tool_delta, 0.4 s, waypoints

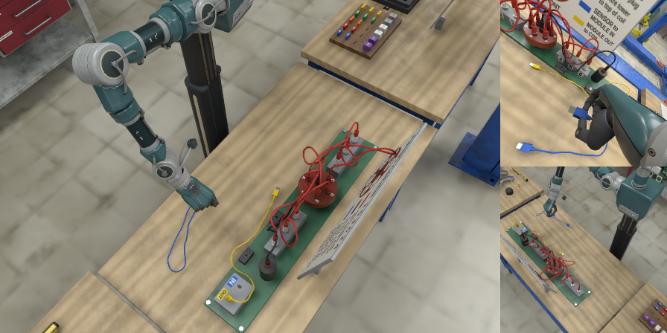R -204 1206 632, -7 98 17, 83 15 -54, 6, tips 17 32 106, 18 60 109, 6 45 62, -10 43 56, -22 41 51. Base. Camera 2181, -4 85 53, 100 5 0

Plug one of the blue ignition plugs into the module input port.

R462549488499467503494t502512494i503485490m500499501r500499500l501499501 B500499500
